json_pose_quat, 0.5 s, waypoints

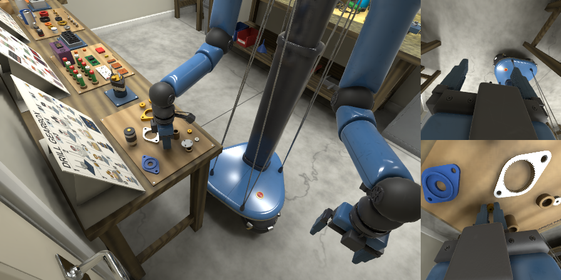R 463 -186 823, 0 0 -100, -64 -77 0, 14. L 477 404 924, 0 0 -100, 0 -100 0, 94. Base. Camera 832 242 1484, -56 -36 -75, -61 79 7
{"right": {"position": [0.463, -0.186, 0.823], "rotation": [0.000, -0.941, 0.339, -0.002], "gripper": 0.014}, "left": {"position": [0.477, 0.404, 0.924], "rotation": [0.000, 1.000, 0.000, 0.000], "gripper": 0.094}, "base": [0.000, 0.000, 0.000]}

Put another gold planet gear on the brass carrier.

{"right": {"position": [0.461, -0.192, 0.847], "rotation": [0.002, -0.941, 0.339, 0.001], "gripper": 0.006}, "left": {"rotation": [-0.002, 1.000, 0.000, 0.000]}}
